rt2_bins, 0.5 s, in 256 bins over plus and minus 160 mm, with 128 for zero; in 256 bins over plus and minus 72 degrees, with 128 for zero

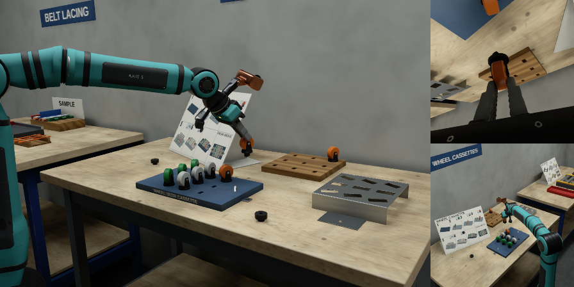R 754 -84 159, 63 -3 -78, 6 100 0, 17. Camera 89 -1094 420, 47 85 -23, 87 -49 -4

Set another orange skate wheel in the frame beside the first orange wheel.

0 49 122 107 128 128 128 255
